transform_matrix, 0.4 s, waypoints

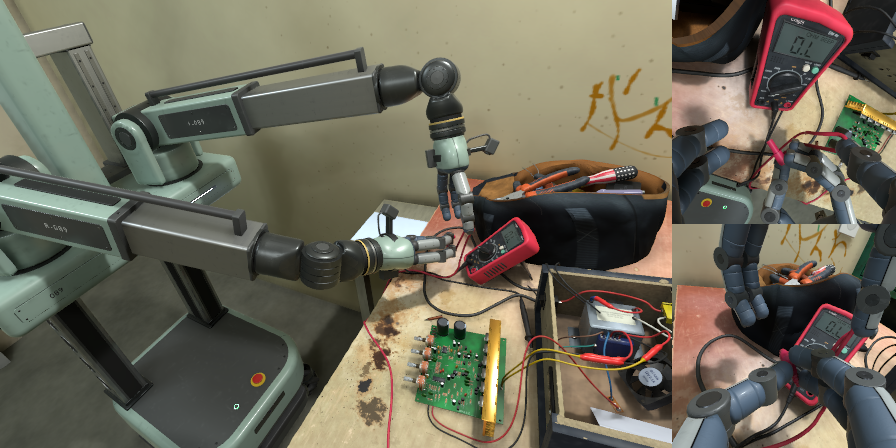R 741 216 839, 48 82 -30, 87 -40 30, 0, tips 0 -2 143, 12 12 148, -12 18 149. L 764 252 874, 24 -28 -93, 51 -78 37, 86, tips 0 51 146, 12 -52 147, -12 -52 146. Camera 933 -313 1288, -52 64 -56, 83 53 -17
right matrix: -0.129 0.866 0.483 0.741 0.401 -0.400 0.824 0.216 0.907 0.300 -0.296 0.839; gripper: 0.000; thumb: 0.000 -0.002 0.143; index: 0.012 0.012 0.148; middle: -0.012 0.018 0.149
left matrix: 0.827 0.508 0.241 0.764 0.561 -0.779 -0.281 0.252 0.045 0.367 -0.929 0.874; gripper: 0.086; thumb: 0.000 0.051 0.146; index: 0.012 -0.052 0.147; middle: -0.012 -0.052 0.146

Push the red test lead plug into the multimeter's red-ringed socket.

right matrix: -0.112 0.873 0.475 0.737 0.406 -0.396 0.824 0.216 0.907 0.285 -0.310 0.829; thumb: 0.000 0.017 0.132; index: 0.012 -0.012 0.137; middle: -0.012 -0.012 0.136
left matrix: 0.827 0.508 0.241 0.764 0.561 -0.779 -0.282 0.252 0.044 0.368 -0.929 0.874; gripper: 0.099; thumb: 0.000 0.065 0.143; index: 0.012 -0.052 0.146
